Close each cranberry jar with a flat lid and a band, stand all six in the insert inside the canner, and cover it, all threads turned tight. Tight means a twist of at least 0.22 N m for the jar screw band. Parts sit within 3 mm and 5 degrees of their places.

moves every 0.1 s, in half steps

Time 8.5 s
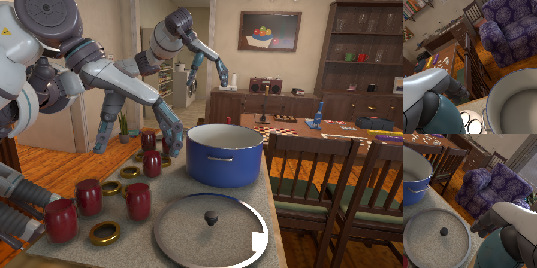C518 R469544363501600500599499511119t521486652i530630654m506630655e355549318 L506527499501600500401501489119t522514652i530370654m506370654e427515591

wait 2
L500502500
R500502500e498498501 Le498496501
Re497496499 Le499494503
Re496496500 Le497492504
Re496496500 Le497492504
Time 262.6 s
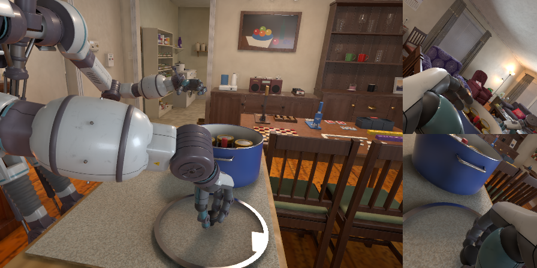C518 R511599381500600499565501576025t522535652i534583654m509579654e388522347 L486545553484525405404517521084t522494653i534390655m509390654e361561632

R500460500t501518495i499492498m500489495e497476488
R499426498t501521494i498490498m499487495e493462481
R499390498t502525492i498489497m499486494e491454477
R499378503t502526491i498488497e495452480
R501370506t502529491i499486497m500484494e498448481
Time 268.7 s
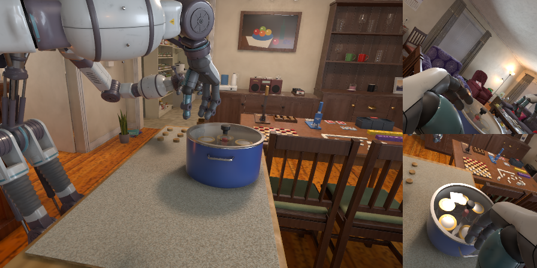C518 R498539419484599495563514576057t521519653i534597654m509596654e396495345 L486545552484525405404517521084t522494653i534390655m509390654e361561632

hold
R515504526500500500500t500501500i500499500
R530508552501500497500
R545512580503500492500t500505500i500498500m500499500
R556512595502500490500t500502500m500498500e555508549
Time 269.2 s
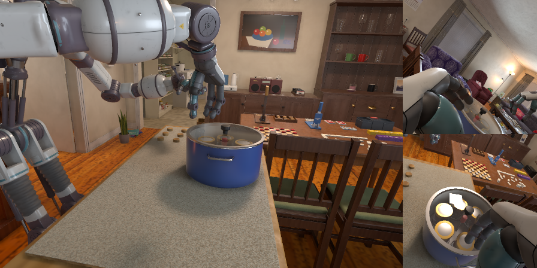C518 R503540428486599496564512576055t521521653i534596654m509596654e402497350 L486545552484526405404517521084t522494653i534390655m509390654e361561632

R558512603504500489500t500502500m500499500e558506556
R558512603503500488500t500499500m500500501e558510561
R557516601503500488500t500501500e554516563
R556522599505500487500t500504500i500498500m500498500e552518566
R554538594506502488500t500501500i500500501m500499500e544524563
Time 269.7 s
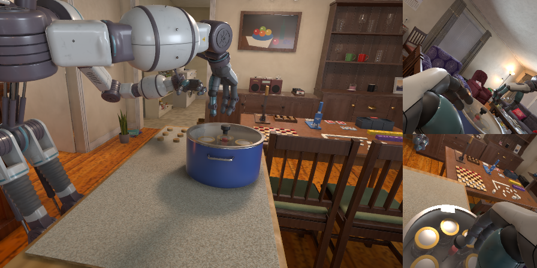C518 R519545455495600498564504576051t521523653i534594654m509595655e418500367 L486545553484525405404517521084t522494653i534390655m509390654e361561632

R546556582504500489500t500499500
R528572549
R511566519i500500499
R502546499i500499499
R498528496
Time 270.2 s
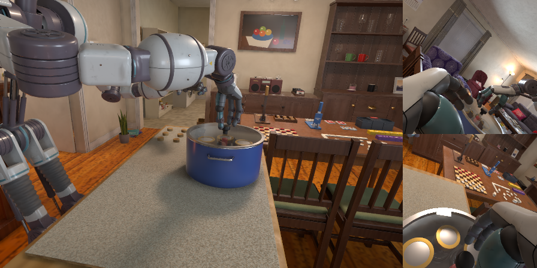C518 R526560467499600500564501577052t521522653i534594654m509595654e422508376 L487545553484525405404517521084t522494653i534390655m509390654e361561632

R499510498
hold
R501502502
hold
Rt500501500i500499500m500498500
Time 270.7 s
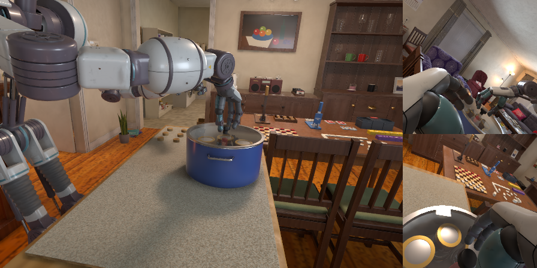C518 R526561467500600500564500576051t521522653i534594654m509595654e422509376 L486545553484525405404517521084t522494653i534390655m509390654e361561632

R495500498t500504500i500496500m500495500
R491502495
Rt500504500i500496500m500495500
Rt500504500i500496500m500495500
Ri500496500m500495500
